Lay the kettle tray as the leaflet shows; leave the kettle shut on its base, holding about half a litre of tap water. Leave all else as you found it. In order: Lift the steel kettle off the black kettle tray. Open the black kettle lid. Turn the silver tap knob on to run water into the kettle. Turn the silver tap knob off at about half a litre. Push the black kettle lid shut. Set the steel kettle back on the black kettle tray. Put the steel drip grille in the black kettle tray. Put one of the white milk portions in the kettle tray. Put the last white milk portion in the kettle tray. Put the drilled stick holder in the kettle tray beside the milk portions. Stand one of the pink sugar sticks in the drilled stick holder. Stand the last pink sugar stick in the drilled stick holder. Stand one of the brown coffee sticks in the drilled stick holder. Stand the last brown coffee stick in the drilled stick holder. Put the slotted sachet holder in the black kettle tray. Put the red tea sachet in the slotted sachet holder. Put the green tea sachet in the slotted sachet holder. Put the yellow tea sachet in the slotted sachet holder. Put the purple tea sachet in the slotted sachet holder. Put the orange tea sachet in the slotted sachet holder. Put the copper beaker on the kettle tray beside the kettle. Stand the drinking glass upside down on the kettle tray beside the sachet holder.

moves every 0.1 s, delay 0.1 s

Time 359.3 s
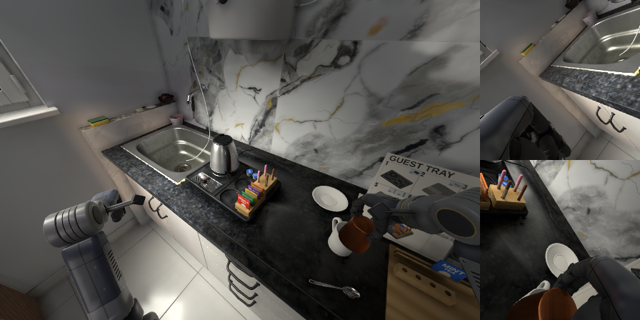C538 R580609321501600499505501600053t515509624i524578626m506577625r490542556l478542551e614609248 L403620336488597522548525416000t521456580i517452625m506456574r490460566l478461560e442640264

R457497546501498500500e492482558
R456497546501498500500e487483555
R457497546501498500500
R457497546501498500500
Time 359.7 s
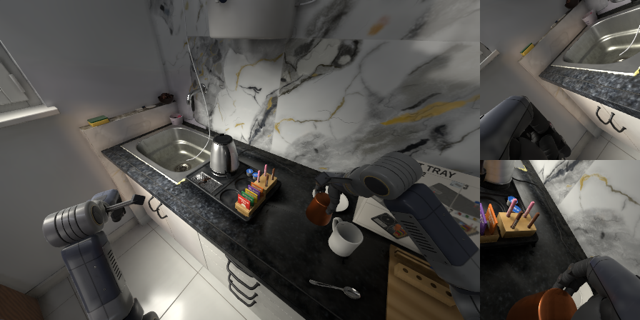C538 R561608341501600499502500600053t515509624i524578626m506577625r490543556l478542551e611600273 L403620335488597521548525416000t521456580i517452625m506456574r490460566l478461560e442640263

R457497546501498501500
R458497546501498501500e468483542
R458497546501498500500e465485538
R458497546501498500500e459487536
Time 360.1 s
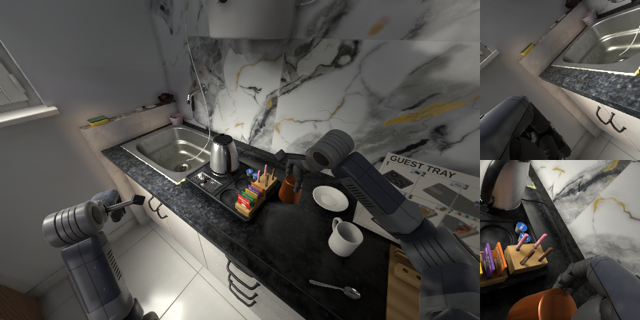C538 R542607361500600499498501600053t515509624i524578626m506577625r490543556l478542551e598593294 L403621335488597521548525416000t521456580i517452625m506456574r490460566l478461560e442640263

R458497546501497500500e457486532
R459497546501497500500e456482528
R459497547501498500500e452479525
R460500546501498500500
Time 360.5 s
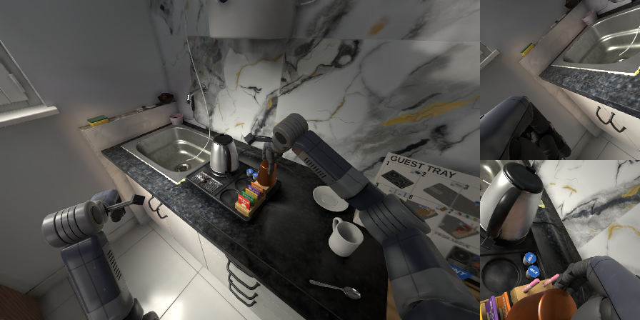C538 R523606381501600500494501600053t515509624i524578626m506577625r490543556l478542551e580586308 L403620335488597521548525416000t521456580i517452625m506456574r490460566l478461560e442640263

R463512542
R468528536501499500500
R482545522501499500500
R495555509
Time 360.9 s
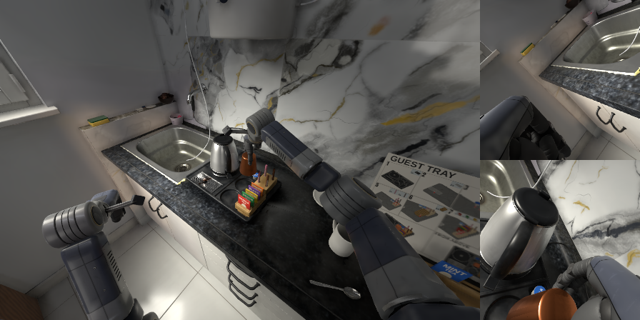C538 R506612399501600499492501600053t515509624i524578626m506577625r490543556l478542551e558580315 L403621335488597522548525416000t521456580i517452625m506456574r490460566l478461560e443640263

R503550502
R504536499e501515496
R502518498
hold
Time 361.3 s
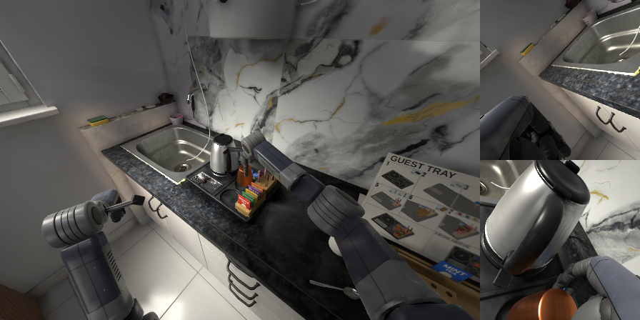C538 R504632402501600500491500600053t515509624i524578626m506577625r490543556l478542551e554588313 L403621335488597521548525416000t521456580i517452625m506456574r490460566l478461560e442640263

hold
hold
R502500499
hold
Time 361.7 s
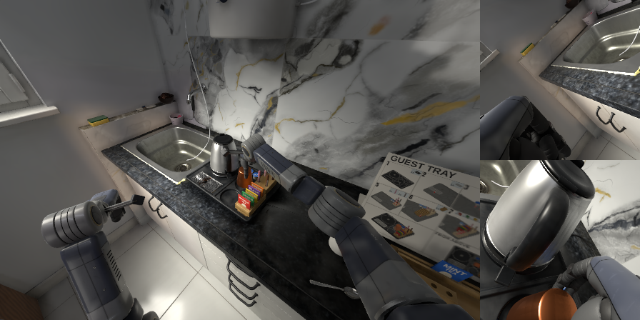C538 R504633402501600500491500600053t515509624i524578626m506577625r490543556l478542551e555588313 L403620335488597522548525416000t521456580i517452625m506456574r490460566l478461560e443640263

R501503499
R501509499
R502514498
R501513498
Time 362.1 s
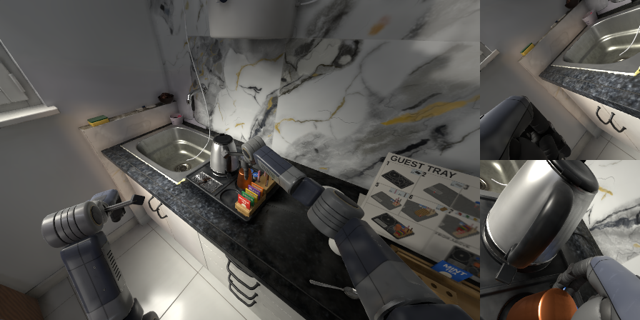C538 R504637402501600500491500600053t515509624i524578626m506577625r490543556l478542551e554589313 L403620335488597522548525416000t521456580i517452625m506456574r490460566l478461560e442640263

R501508499
hold
hold
hold
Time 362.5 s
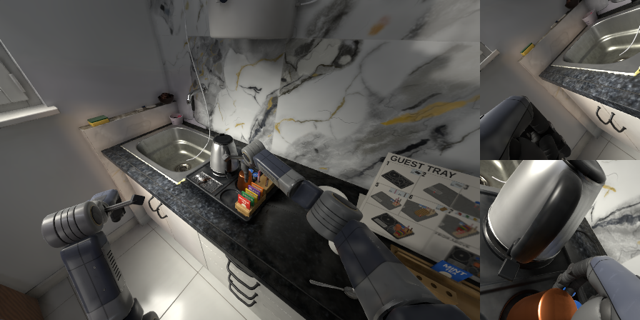C538 R505639402501600500491500600053t515509624i524578626m506577625r490543556l478542551e554591312 L403620335488597522548525416000t521456580i517452625m506456574r490460566l478461560e442640263

Rt501517499i499492499m500492498
Rt500506500i500497500m500497500
Rt500499500i500501500m500501500
R501498499t500498500i500502500m500502500
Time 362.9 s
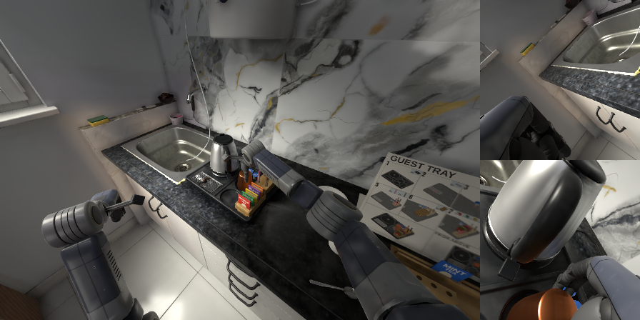C538 R505639402501600500491500600055t515508625i524578626m506577626r490543556l478542551e554591312 L403620335488597522548525416000t521456580i517452625m506456574r490460566l478461560e442640263

R501489498t500497500i500504500m500503500
R500479498t500497500i500504500m500504500
R500472499t500490500i500513500m500514500r500500503l500499504
R503469498t500484499i500520500m500521500r500499504l500499503
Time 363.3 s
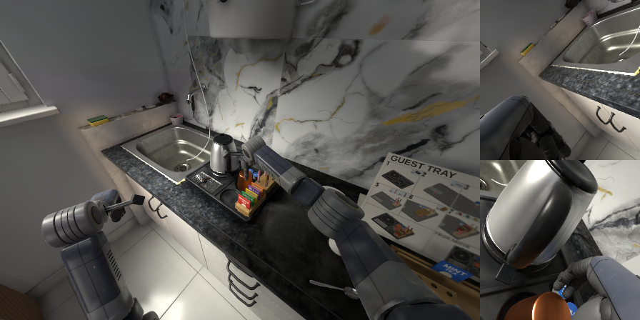C538 R504634402501600500491500600063t515504625i524583626m506582626r490543556l478541551e554589312 L403620335488597521548525416000t521456580i517452625m506456574r490460566l478461560e442640263

R516472491504504501500t500485498i499517499m500521499r500498507l501498506
R532477484508509502500t500493498i499509498m500512499r500499504l500500503e543508492
R544488479510513502500t500498500i500503499r500500503l500500503e550516485
R549496476511515502500r500500502e548523478
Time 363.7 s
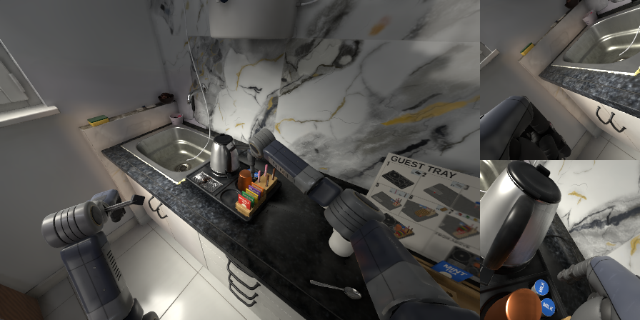C538 R514623398499600509500491600096t515489623i523600626m506605625r490541563l478540557e565589311 L403621335488597522548525416000t521456580i517452625m506456574r490460566l478461560e443640263

R550500474512516503500r500500502e544527473
R550500474512516503500r500500502l501500501e539527469
R550500474512515502500e533526467
R549500475512515502500r500499501e528526465
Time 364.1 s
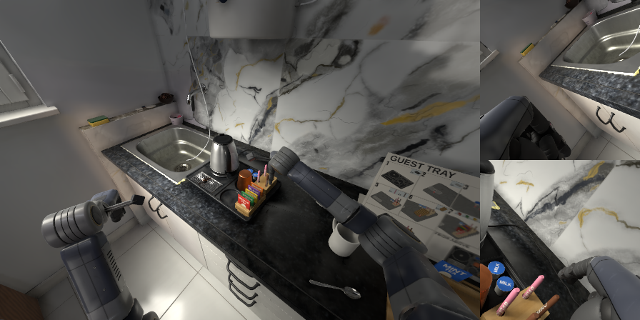C538 R535622389499596527524474594096t515489623i524604625m506605625r490541565l478540558e584600300 L403620335488597522548525416000t521456580i517452625m506456574r490460566l478461560e442640263

R549501475512516502500l500499501e523525464
R550501475512516502500e519525461
R550500474512516503500e515525459
R549500473512516503500e511524458
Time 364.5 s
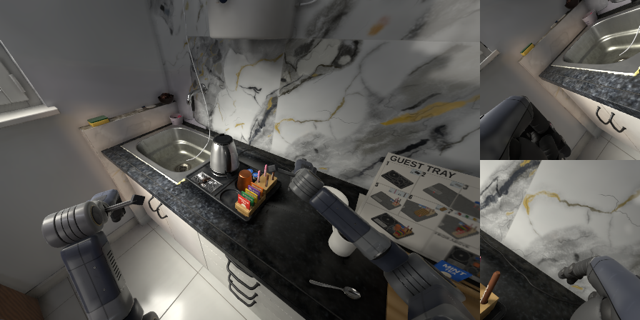C538 R557622379504590544546459579096t515488623i524604625m506605625r490540566l478539559e595611284 L403621335488597522548525416000t521456580i517452625m506456574r490460566l478461560e442640263

R549500471511516502500e507521459
R549500470509517502500e503520459
R549500469508517503500e498518461
R547500468507517504500e496516463
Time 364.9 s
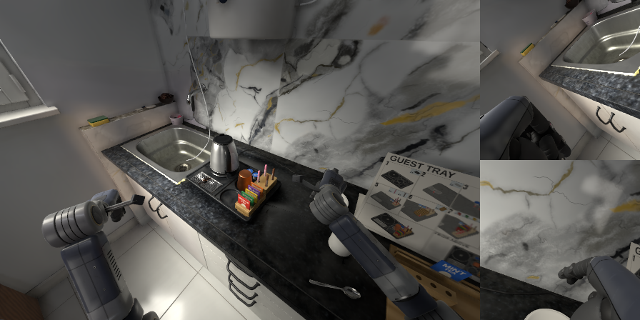C538 R579622367513582556565451558096t515488623i524604625m506605625r490540566l478539559e598621265 L403620335488597522548525416000t521456580i517452625m506456574r490460566l478461560e442640263

R546500466505517504500e494514466
R546499465504517504500e493512468
R545499464503516504500e492510471
R544499463502516505500e492508475
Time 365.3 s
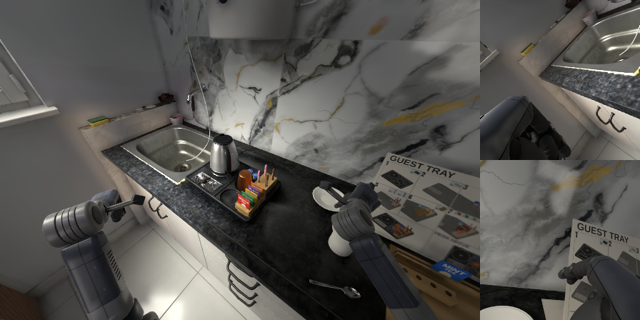C538 R600622353522579558580451535096t515488623i524604625m506605625r490540566l478539559e596628249 L403621335488597522548525416000t521456580i517452625m506456574r490460566l478461560e442640263

R543499462501517506500e493506479
R542499461499516506500e494503482
R540499460498516506500e496501485
R539498459497516507500e499499487
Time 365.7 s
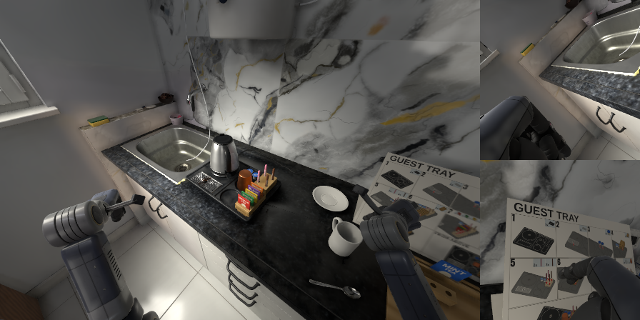C538 R619621336528581552590459514096t515488623i524604625m506605625r490540566l478539559e592631239 L403620335488597522548525416000t521456580i517452625m506456574r490460566l478461560e442640264

R539498458496515508500e503497490
R539498457495515508500e506496491
R537498456495515508500e508494492
R536497456494515509500e507495497
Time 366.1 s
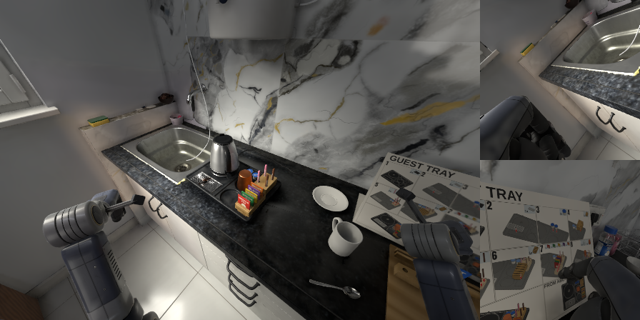C538 R636621317529587540595470495096t515488623i524604625m506605625r490540566l478539559e593630233 L403621335488597522548525416000t521456580i517452625m506456574r490460566l478461560e442640263

R536497455493515510500e500501507
R535498455493514509500e502500509
R535499455493514509500e506497508
R536498454493515509500
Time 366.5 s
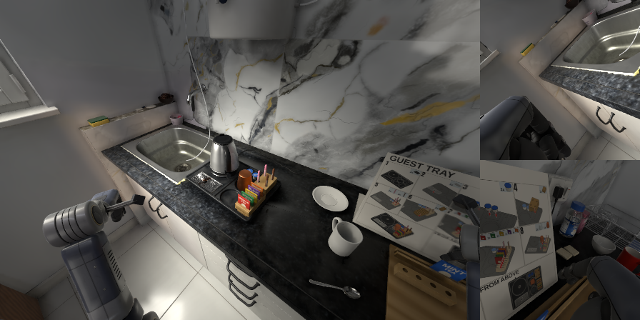C538 R652621298523594526596483476096t515488623i524604625m506605625r490540566l478539559e594629234 L403620336488597521548525416000t521456580i517452625m506456574r490460566l478461560e442640264

R536498455493514510500
R537498454493514509500
R536498455493515509500e518484502
R535498455493515509500
